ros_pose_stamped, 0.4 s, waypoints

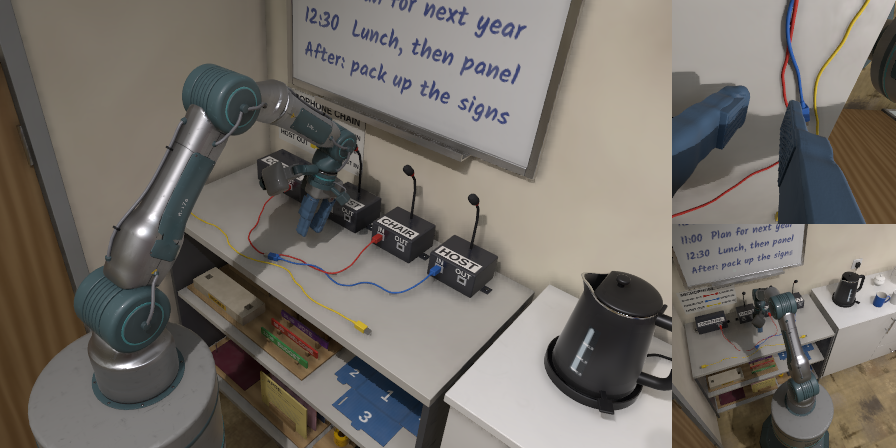R 546 57 846, -29 13 -95, -95 9 30, 32. Base. Camera -264 -744 1663, 62 53 -57, 67 -74 3
pose: {position: {x: 0.5456, y: 0.0570, z: 0.8461}, orientation: {x: 0.658, y: -0.736, z: -0.148, w: 0.063}}
gripper: {position: 0.0322}
base: {forward: 0.0000, left: 0.0000, turn_left: 0.000}

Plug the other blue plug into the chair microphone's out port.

pose: {position: {x: 0.5024, y: 0.0887, z: 0.8352}, orientation: {x: 0.803, y: -0.574, z: -0.141, w: 0.082}}
base: {forward: 0.0000, left: -0.0002, turn_left: 0.000}
